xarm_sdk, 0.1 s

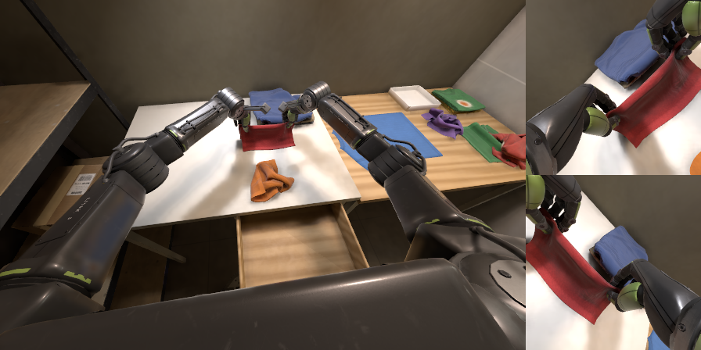R 674 -199 886, 4 1 -100, 97 25 4, 1, tips 15 43 122, 20 59 125, 4 57 125, -12 52 122, -28 54 110. L 673 -23 887, 4 -1 -100, -97 24 -4, 0, tips 16 -43 122, 20 -60 125, 4 -58 125, -12 -53 122, -28 -56 110. Base. Head -8 55. Camera 97 -11 1375, 57 -8 -82, -14 -99 0
right.set_servo_cartesian([674.1, -198.8, 885.8, 177.6, 0.0, 104.6])
right.set_gripper_position(7)
right.move_thumb(15.4, 42.6, 122.2)
right.move_index(19.7, 59.4, 125.4)
right.move_middle(4.0, 57.3, 124.5)
right.move_ring(-12.3, 52.1, 121.6)
right.move_little(-27.9, 54.2, 109.5)
left.set_servo_cartesian([672.8, -23.4, 887.1, -177.4, 0.0, -103.7])
left.set_gripper_position(4)
left.move_thumb(16.0, -43.2, 121.9)
left.move_index(19.9, -59.7, 125.1)
left.move_middle(4.2, -57.5, 124.5)
left.move_ring(-12.5, -52.8, 121.8)
left.move_little(-27.9, -55.6, 109.6)
base.move(0.0, 0.0, 0.0)
head.move(-8.0, 55.0)

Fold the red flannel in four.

right.set_servo_cartesian([672.6, -194.1, 906.8, 174.7, 0.1, 104.7])
right.set_gripper_position(0)
right.move_thumb(18.0, 65.4, 111.2)
right.move_index(20.2, 42.9, 119.1)
right.move_middle(4.7, 51.1, 122.0)
right.move_ring(-12.3, 52.4, 121.6)
right.move_little(-28.0, 54.1, 109.5)
left.set_servo_cartesian([671.3, -17.7, 908.4, -175.2, 0.1, -103.7])
left.set_gripper_position(0)
left.move_thumb(18.4, -64.0, 111.9)
left.move_index(19.7, -43.5, 118.9)
left.move_middle(4.2, -51.0, 121.6)
left.move_ring(-12.5, -52.7, 121.8)
left.move_little(-27.9, -55.1, 109.6)
